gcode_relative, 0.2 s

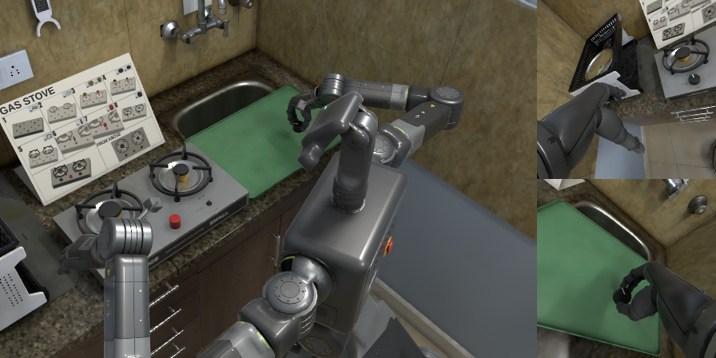R 315 -518 919, 0 0 -100, 91 -42 0, 27, tips 15 25 124, 24 66 126, 6 67 125, -10 42 56, -22 42 51. L 393 308 1112, 0 0 -100, -100 0 0, 96, tips 15 12 123, 21 -106 124, 4 -106 125, -13 -107 122, -28 -104 102. Base. Camera -129 724 2039, 27 -63 -72, -89 -45 6

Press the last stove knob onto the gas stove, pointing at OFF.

T1 G91 G1 X18.7 Y42.4 Z5.9 A0.0 B0.0 C-4.9 S11.9
